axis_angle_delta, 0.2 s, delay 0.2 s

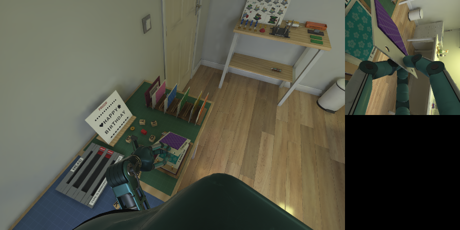R 279 -276 151, -29 -85 -44, -76 -8 65, 0, tips 0 -6 151, 8 5 152, -5 3 151. Base. Head -52 52. Camera 79 -59 768, 38 -49 -79, -78 -62 0

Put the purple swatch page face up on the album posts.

position: -0.1 0.0 -3.4; rotation: -0.41 -0.91 0.02 0.1; gripper: 4.4; thumb: 0.0 2.8 -2.2; index: -3.9 -2.2 -3.8; middle: 3.5 -2.0 -3.5
base: 0.0 0.0 0.0
